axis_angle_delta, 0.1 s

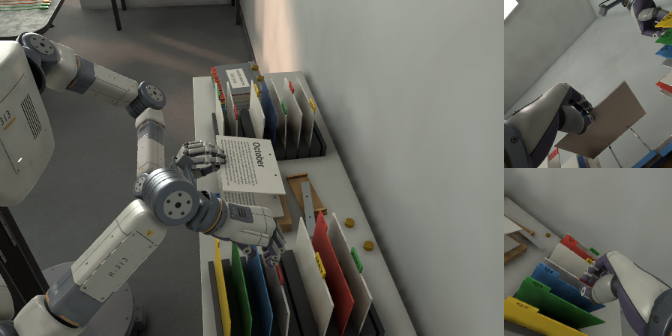R 641 -249 200, 17 4 -98, 96 20 17, 10, tips 15 34 124, 21 59 126, 4 59 125, -12 60 121, -28 62 109. L 543 65 139, 99 13 7, 4 22 -98, 0, tips 16 -41 123, 21 -54 126, 4 -52 125, -12 -49 121, -27 -50 109. Base. Camera 644 -739 818, -2 76 -65, 100 3 0

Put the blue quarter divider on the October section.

right position: 0.0 0.0 -0.1; thumb: 0.0 0.0 0.0; index: 0.0 0.0 0.0; middle: 0.0 0.0 0.0; ring: 0.0 0.1 0.0; little: 0.0 0.0 0.0
left position: -0.1 0.0 -1.0; rotation: 0.14 -0.97 -0.22 1.6; thumb: 0.0 -3.4 -2.0; index: -0.2 2.4 -1.3; middle: 0.1 0.7 -0.4; ring: 0.1 0.4 -0.2; little: 0.1 0.1 0.0
base: 0.0 0.0 0.0
